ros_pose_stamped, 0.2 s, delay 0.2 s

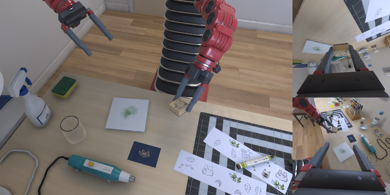R 668 -203 279, 29 77 -56, 92 -40 -7, 80. L 693 89 102, 58 -27 -77, 55 83 13, 51. Camera 1146 116 689, -59 -21 -78, -30 95 -3
right_pose: {position: {x: 0.6683, y: -0.2030, z: 0.2790}, orientation: {x: -0.747, y: -0.472, z: -0.373, w: 0.281}}
right_gripper: {position: 0.0800}
left_pose: {position: {x: 0.6927, y: 0.0888, z: 0.1019}, orientation: {x: 0.291, y: 0.895, z: -0.039, w: 0.337}}
left_gripper: {position: 0.0509}

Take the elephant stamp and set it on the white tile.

right_pose: {position: {x: 0.6863, y: -0.1461, z: 0.2627}, orientation: {x: -0.715, y: -0.557, z: -0.362, w: 0.219}}
left_pose: {position: {x: 0.7057, y: 0.0675, z: 0.1317}, orientation: {x: 0.452, y: 0.821, z: -0.062, w: 0.343}}
left_gripper: {position: 0.0410}
